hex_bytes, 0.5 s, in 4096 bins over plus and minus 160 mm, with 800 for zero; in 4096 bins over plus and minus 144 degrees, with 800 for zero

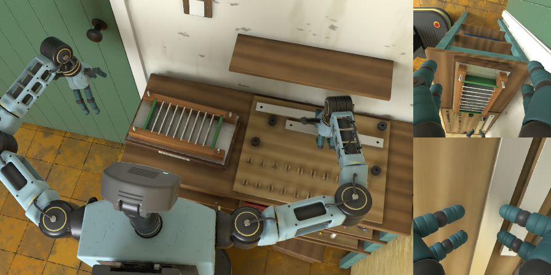R 350 1375 656, 0 100 8, 3 -8 100, 37, tips 19 -26 111, 19 26 111, -19 26 111, -19 -26 111. L -390 1224 742, 24 97 -2, 7 0 100, 112, tips 19 66 131, 19 -66 131, -19 -66 131, -19 66 131. Base. Camera 1409, -3 90 43, 100 3 0

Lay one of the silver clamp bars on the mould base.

62E87B8AE8377FC870ABD8008008008008008008008008008008008007FC802801800800800000800800800800800800800800800800800800800800800
